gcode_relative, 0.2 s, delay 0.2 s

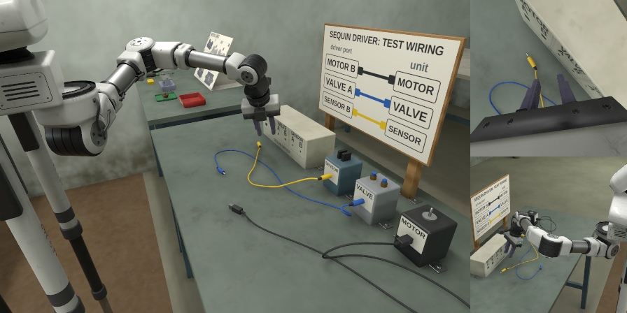R 763 34 84, 28 18 -94, 81 -57 13, 34. Base. Camera 312 -751 484, 35 81 -48, 90 -42 -6

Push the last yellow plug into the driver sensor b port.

G91 G1 X0.5 Y10.2 Z-12.9 A0.1 B-0.4 C1.9 S34.0
